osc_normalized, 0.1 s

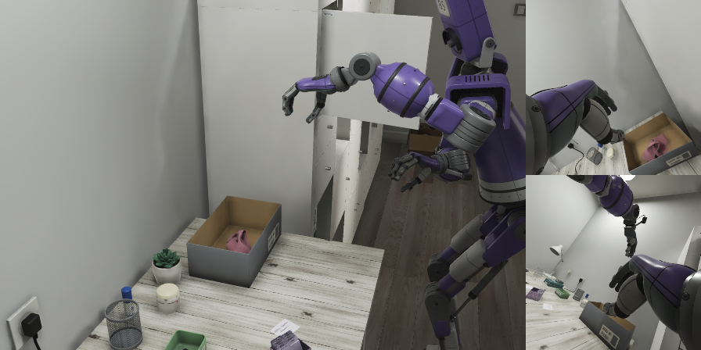R 242 333 253, 58 60 -55, 45 33 83, 32, tips 15 23 124, 21 70 125, 4 70 125, -13 71 121. L 517 469 480, 35 0 -94, -94 0 -35, 41, tips 15 -19 124, 21 -75 126, 4 -75 125, -12 -75 121. Camera 165 1802 947, 29 -86 -43, -95 -32 -1

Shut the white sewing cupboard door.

[0.000, 0.000, 0.039, 0.000, 0.000, 0.000, 0.32, 0.000, 0.000, 0.000, 0.000, 0.000, 0.000, 0.000, 0.000, 0.000, 0.000, 0.000, 0.000, 0.000, 0.000, 0.039, 0.002, 0.004, 0.000, 0.15, 0.000, 0.000, 0.000, 0.000, 0.000, 0.000, 0.000, 0.000, 0.000, 0.000, 0.000, 0.000]
